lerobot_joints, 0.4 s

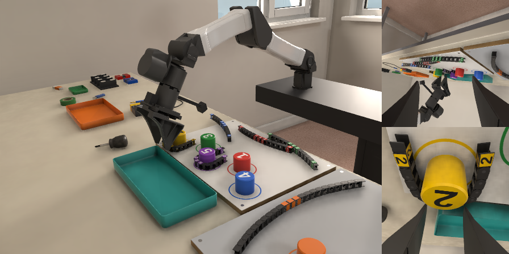R joints 6 65 40 44 90 2, 657 -242 23, 52 4 -86, -6 100 1, 52. L joints 22 -40 158 11 69 2, 265 148 107, 53 -61 -59, 60 76 -25, 75. Camera 982 477 392, -46 -80 -39, -85 52 -6
{"right_j1.pos": 5.5, "right_j2.pos": 64.7, "right_j3.pos": 40.3, "right_j4.pos": 43.8, "right_j5.pos": 90.4, "right_j6.pos": 2.1, "right_grip.pos": 69, "left_j1.pos": 22.2, "left_j2.pos": -39.8, "left_j3.pos": 158.0, "left_j4.pos": 11.1, "left_j5.pos": 68.7, "left_j6.pos": 1.5, "left_grip.pos": 100}

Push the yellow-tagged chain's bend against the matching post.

{"right_j1.pos": 5.4, "right_j2.pos": 59.5, "right_j3.pos": 49.7, "right_j4.pos": 43.5, "right_j5.pos": 90.5, "right_j6.pos": 2.1, "right_grip.pos": 69, "left_j1.pos": 22.2, "left_j2.pos": -39.8, "left_j3.pos": 158.0, "left_j4.pos": 11.1, "left_j5.pos": 68.7, "left_j6.pos": 1.5, "left_grip.pos": 100}
